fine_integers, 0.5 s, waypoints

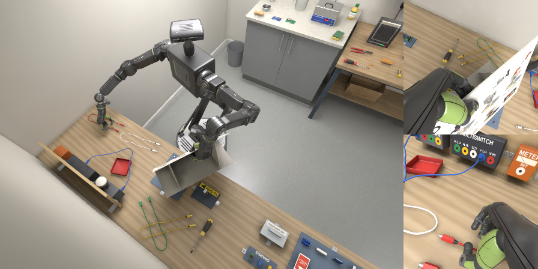R 637 -221 38, -18 39 -90, 91 41 -1, 14, tips 18 27 107, 17 68 108, 6 43 74, -10 40 66, -21 40 59. L 414 502 404, 22 -66 -72, -49 -71 50, 0, tips 18 -43 121, 23 -57 124, 5 -53 122, -10 -44 56, -22 -42 51. Base. Camera 659 949 1364, -30 -43 -85, -76 64 -5
63747,-22145,3775,-14998,-22994,-3229,1353,1774,2677,10676,1713,6753,10793,588,4306,7382,-986,4014,6605,-2104,3953,5904,41381,50238,40423,23728,-5321,5146,0,1797,-4309,12134,2324,-5692,12365,530,-5281,12180,-1020,-4357,5591,-2200,-4187,5102,0,0,0

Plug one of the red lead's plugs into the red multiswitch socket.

61910,-19279,-303,-14984,-22991,-3206,1364,1764,2605,10684,1701,6780,10795,583,4309,7347,-1001,4013,6548,-2155,3964,5858,41374,50253,40474,23700,-5308,5148,0,1962,-8803,8453,1924,-3692,11465,377,-3351,10781,-1009,-4385,5644,-2137,-4109,5180,17,5,2
